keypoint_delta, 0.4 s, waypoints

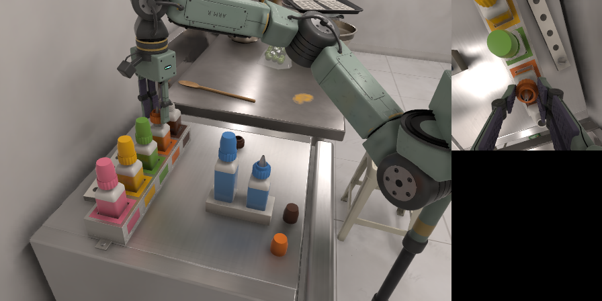R -140 395 688, 0 100 0, -80 0 60, 34. Base. Camera 538, 3 58 81, 100 -5 0

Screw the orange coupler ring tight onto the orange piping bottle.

R500501500459500484540500514 B500501500
